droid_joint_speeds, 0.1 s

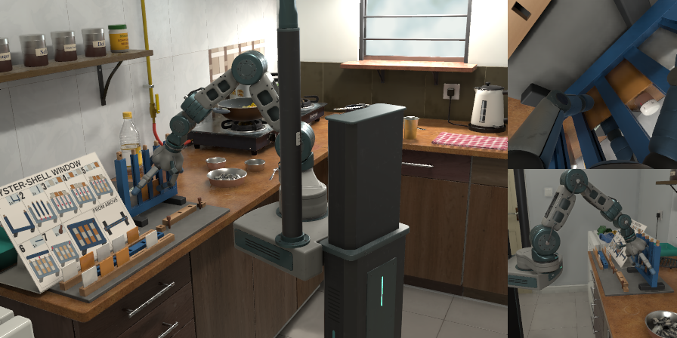R joints 38 -75 23 112 8 16 12, 609 149 924, 47 17 -87, 81 30 50, 19, tips 0 -10 158, 126 0 136, 0 27 157, -127 0 135. Torso joints 587. Base. Camera -1015 1099 1548, 73 -62 -30, -66 -75 -4

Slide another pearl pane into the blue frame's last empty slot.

[0.00, 0.00, 0.00, 0.00, 0.00, 0.00, 0.00, 0.91, 0.000, 0.011, -0.009, 0.000, 0.000, 0.000, 0.000, 0.000, 0.000, 0.000, 0.000, 0.000, 0.000, 0.000, 0.000, 0.00]
